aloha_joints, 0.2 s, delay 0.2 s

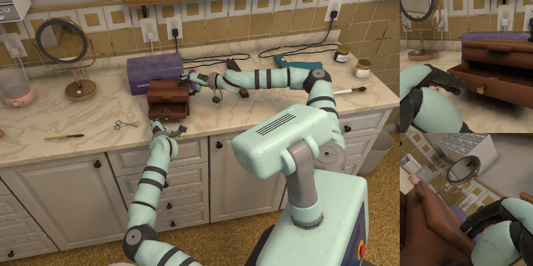R joints 105 93 -87 97 -151 18 -113, 721 -347 98, 63 13 -77, 75 15 64, 46, tips 12 10 105, 18 68 105, 3 69 105. L joints 99 24 -61 74 -153 45 -98, 682 -177 43, 11 -76 -64, -97 6 -24, 81, tips 13 10 103, 18 -89 104, 3 -90 105. Torso joints 92. Camera 111 407 808, 42 -57 -70, -83 -56 -3
[1.731, 0.415, -1.059, 1.294, -2.677, 0.787, -1.715, 1.00, 0.013, 0.010, 0.103, 0.018, -0.089, 0.104, 0.003, -0.090, 0.105, 1.838, 1.619, -1.513, 1.697, -2.628, 0.317, -1.966, 0.57, 0.012, 0.010, 0.105, 0.018, 0.068, 0.105, 0.003, 0.069, 0.105, 0.092]

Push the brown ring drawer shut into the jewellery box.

[1.734, 0.418, -1.058, 1.294, -2.671, 0.788, -1.718, 1.00, 0.013, 0.010, 0.103, 0.018, -0.089, 0.104, 0.003, -0.089, 0.105, 1.844, 1.613, -1.524, 1.691, -2.615, 0.314, -1.975, 0.37, 0.013, 0.012, 0.104, 0.018, 0.067, 0.105, 0.004, 0.064, 0.105, 0.092]
